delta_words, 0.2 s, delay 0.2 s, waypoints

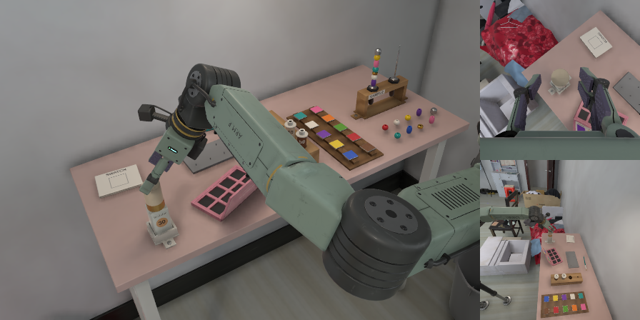R -206 552 655, -56 82 12, 21 0 98, 67. Base. Camera 728, -4 63 78, 100 7 0

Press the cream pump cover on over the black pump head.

R right 12 up 39 near 2 cw 1 open 3 B499500500
